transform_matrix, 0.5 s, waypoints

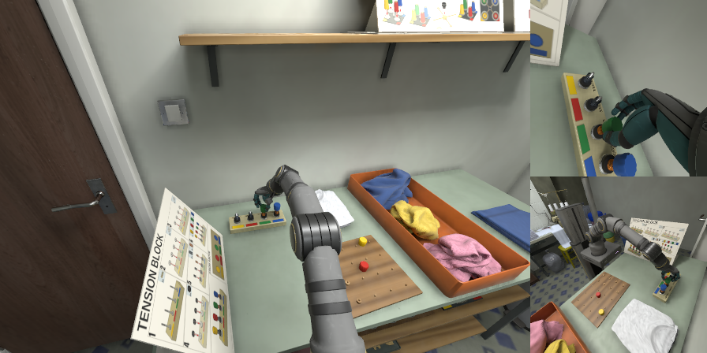R 669 -35 890, -1 -2 -100, 87 49 -2, 29, tips 13 19 104, 21 60 106, 5 60 106. Base. Camera 25 135 1482, 80 -22 -56, -27 -96 0
matrix: -0.493 0.870 -0.007 0.669 0.870 0.493 -0.020 -0.035 -0.014 -0.016 -1.000 0.890; gripper: 0.029; thumb: 0.013 0.019 0.104; index: 0.021 0.060 0.106; middle: 0.005 0.060 0.106
base: 0.000 0.000 0.000

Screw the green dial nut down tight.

matrix: -0.697 0.717 0.003 0.669 0.717 0.697 -0.001 -0.038 -0.002 0.001 -1.000 0.891; gripper: 0.030; index: 0.020 0.060 0.106
